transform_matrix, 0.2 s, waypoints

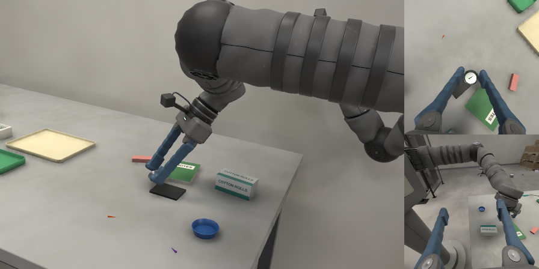R 424 -44 282, -18 94 -27, 97 22 11, 124. L 631 188 45, 36 42 -84, 83 -55 8, 39. Camera 98 759 436, 55 -76 -35, -79 -61 9
right matrix: -0.161 0.970 -0.183 0.424 0.247 0.220 0.944 -0.044 0.956 0.107 -0.275 0.282; gripper: 0.124
left matrix: 0.428 0.830 0.356 0.631 0.724 -0.551 0.415 0.188 0.541 0.080 -0.837 0.045; gripper: 0.039

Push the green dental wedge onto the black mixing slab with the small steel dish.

right matrix: -0.161 0.970 -0.183 0.424 0.248 0.220 0.944 -0.044 0.955 0.107 -0.276 0.282
left matrix: 0.377 0.891 0.253 0.610 0.868 -0.436 0.239 0.175 0.323 0.130 -0.937 0.047; gripper: 0.031
